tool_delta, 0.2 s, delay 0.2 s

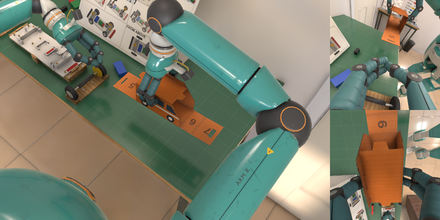R 20 675 503, 0 100 -1, -61 -1 -80, 60, tips 0 -40 141, 12 37 138, -12 37 139. L -164 732 641, 72 43 -55, -45 -31 -84, 0, tips 0 6 144, 12 -2 146, -12 -2 146. Base. Camera 869, 4 84 55, 100 -5 0

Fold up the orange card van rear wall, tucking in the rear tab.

R500500500500500500485t500528491i500479492m500480495 L500502519t500500500i500501500m500501500
